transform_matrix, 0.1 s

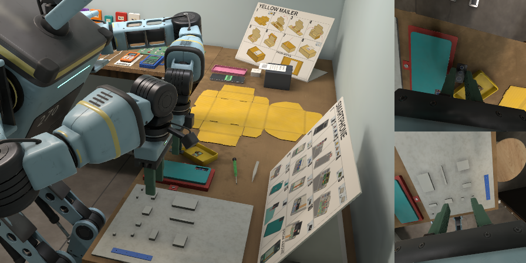R 479 -231 139, 0 1 -100, 0 -100 -1, 44. L 444 68 50, 0 -1 -100, 0 100 -1, 19. Base. Camera 728 -940 676, -19 86 -48, 97 24 4
right matrix: 1.000 0.002 0.000 0.479 0.002 -1.000 0.010 -0.231 0.000 -0.010 -1.000 0.139; gripper: 0.044
left matrix: -1.000 -0.004 0.000 0.444 -0.004 1.000 -0.013 0.068 0.000 -0.013 -1.000 0.050; gripper: 0.019
base: 0.000 0.000 0.000

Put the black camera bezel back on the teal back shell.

right matrix: 1.000 0.002 -0.001 0.480 0.002 -1.000 0.010 -0.232 -0.001 -0.010 -1.000 0.138
left matrix: -1.000 -0.005 0.005 0.496 -0.005 1.000 -0.013 0.043 -0.005 -0.013 -1.000 0.055; gripper: 0.000
